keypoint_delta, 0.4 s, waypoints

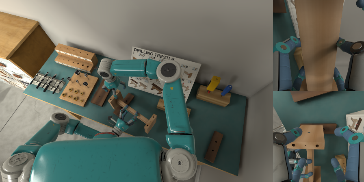R -175 810 409, 1 100 0, 99 -1 15, 85, tips 0 -49 123, 49 0 123, 0 49 123, -49 0 123. L -86 906 303, 59 0 81, -57 -71 41, 78, tips 0 48 122, 44 0 122, 0 -44 122, -49 0 122. Base. Camera 1025, -6 90 44, 100 7 0

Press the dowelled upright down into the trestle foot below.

R501500499503500501494500502t500500500i500500500m500500500r500500500 L531501511509508494493488506t500455482i441498463m502558462r560497466 B499500499
